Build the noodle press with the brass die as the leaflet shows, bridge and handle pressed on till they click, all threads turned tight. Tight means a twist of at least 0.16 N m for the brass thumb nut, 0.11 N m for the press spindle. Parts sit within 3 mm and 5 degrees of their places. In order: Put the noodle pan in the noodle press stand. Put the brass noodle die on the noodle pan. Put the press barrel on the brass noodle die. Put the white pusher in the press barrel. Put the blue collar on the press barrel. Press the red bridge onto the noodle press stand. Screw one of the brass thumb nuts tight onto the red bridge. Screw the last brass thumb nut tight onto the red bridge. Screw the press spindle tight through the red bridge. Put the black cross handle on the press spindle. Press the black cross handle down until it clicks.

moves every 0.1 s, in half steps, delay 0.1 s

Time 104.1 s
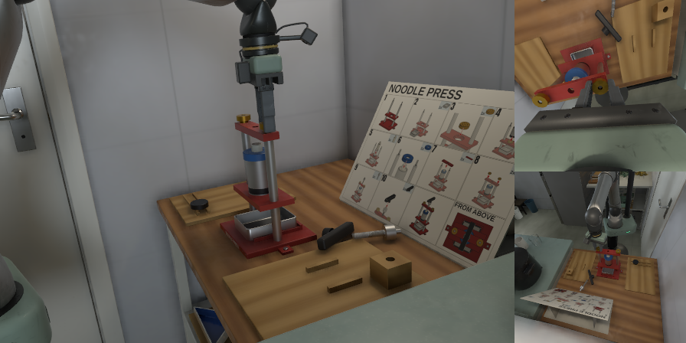C517 R502545446500600500509500400028e418472416

R502502501500610500500
R502502501500610500500
R502502501500608500500
R502502501500608500500
R502502501500608500500
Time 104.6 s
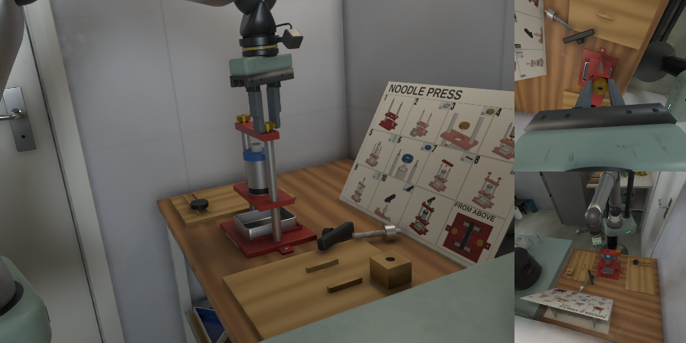C517 R502545446500600500419500441028e417472420

R502502501500610500500
R502502501500608500500
R502502501499596502500
R502502501500578500514
R502500501500546500500
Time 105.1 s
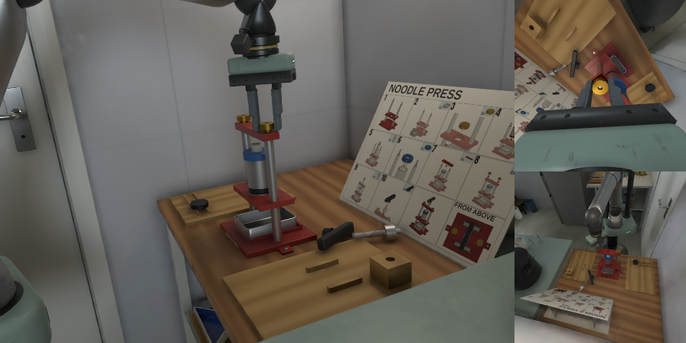C517 R502545446500600500405500532028e416473424

R500500500
hold
R500500500500496500500
R500500500500468500500
R500500500500436500500
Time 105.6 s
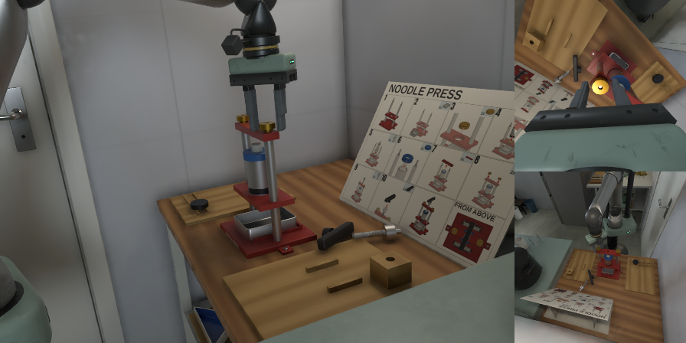C517 R502545446500600500408500540042e415473425

R500500500500414500500
R500500500500400500500
R501500498500394500500
R500500500500392500500
R500500500500392500500
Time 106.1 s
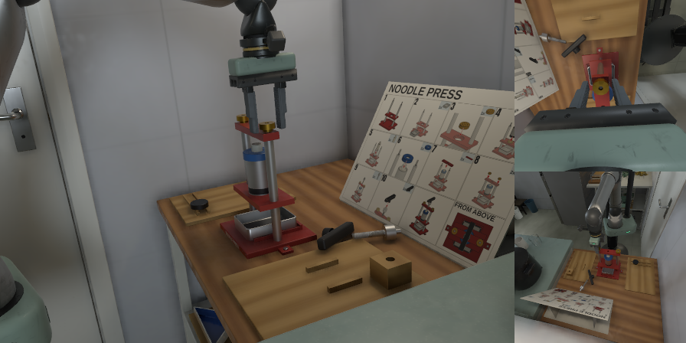C517 R502545446500600500412500453042e416473422

R500500500500394500500
R500500500500394500500
R500500500500392500500
R500500500500394500500
R500500500500394500500
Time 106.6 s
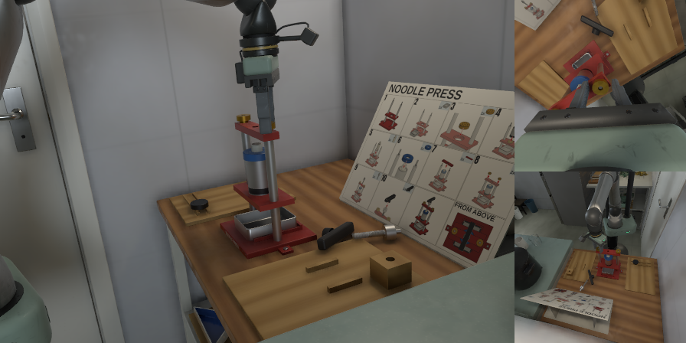C517 R502545446500600500495500400042e417472418

R500500500500392500500
R500500500500392500500e509502480
R500500500500392500500
R500500500500394500500
R499500502500394500500
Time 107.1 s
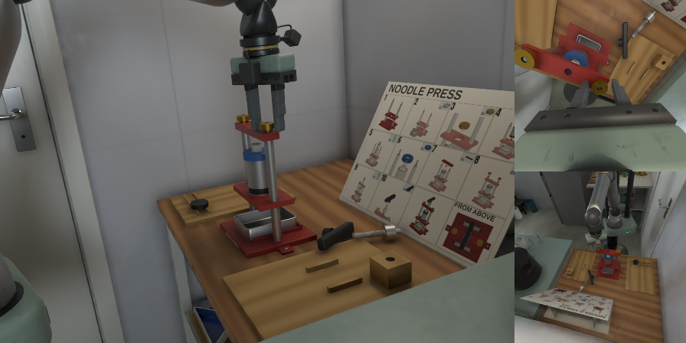C517 R502545446500600500583500445042e419472413

R500500500500394500500
R500500500500394500500
R500500500500392500500
R500500500500392500500
R500500500500396500500
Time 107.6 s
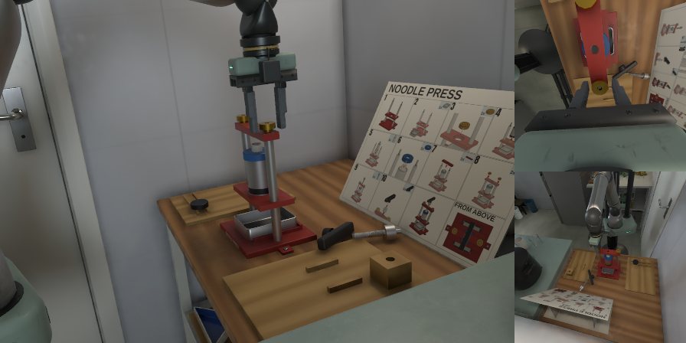C517 R502545446500600500590500543042e421473409

R500500500500408500500
R500500500500424500460
R500500500500456500460
R502500501503486499471
hold
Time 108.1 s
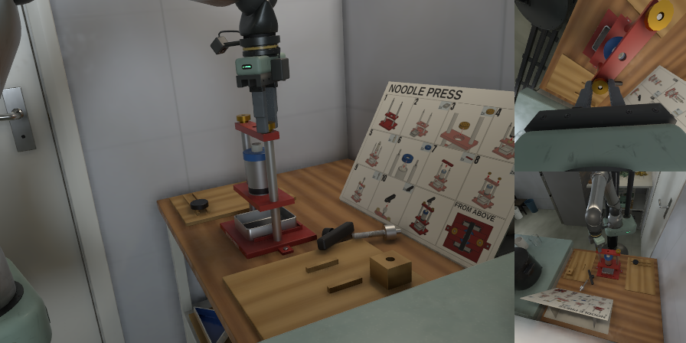C517 R502545446500600500544501590029e422474406

hold
hold
R500502500500534500500
R500502500500570500500
R500502500500592500500
R502502501500604500500
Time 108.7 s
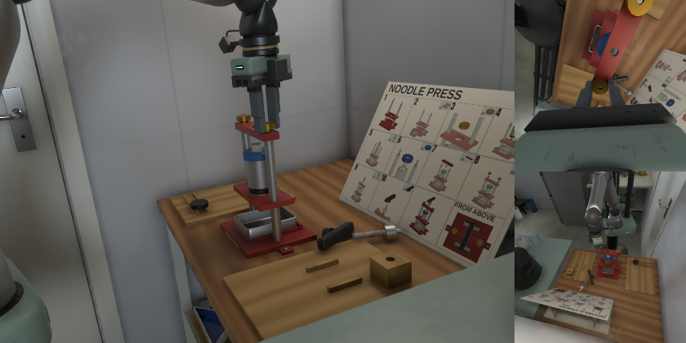C517 R502545446500600500572500569029e421473407

R502502501500610500500
R502502501500612500500
R502502501500612500500
R502502501500612500500
R502502501500612500500
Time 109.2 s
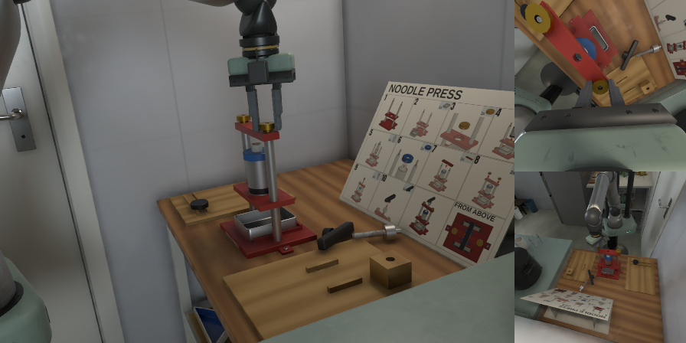C517 R502545446500600500596500470029e420473412

R502502501500612500500
R502502501500610500500
R502502501500610500500e499500508
R502502501499612502500
R502502501499612502500
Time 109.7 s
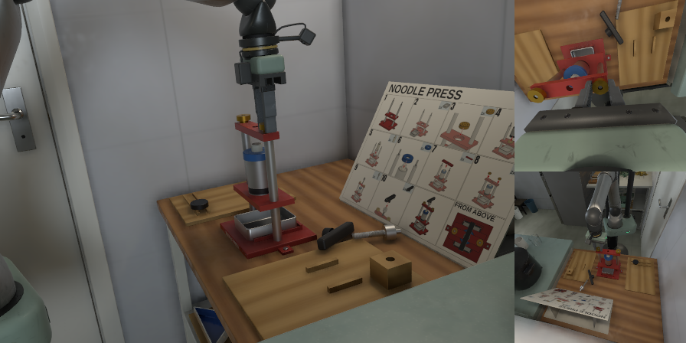C517 R502545446500600500520500402029e418472415

R502502501500610500500
R502502501500610500500
R502502501500612500500
R502502501500612500500
R502502501500612500500
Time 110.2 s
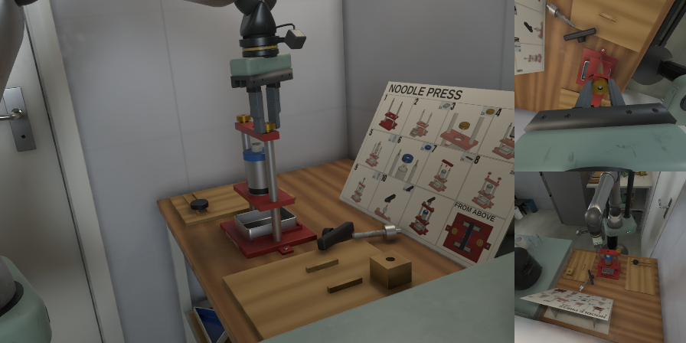C517 R502545446500600500423500436029e417472419

R502502501500612500500
R502502501500610500500
R502502501500608500500
R502502501500598500500
R502502501499580502500
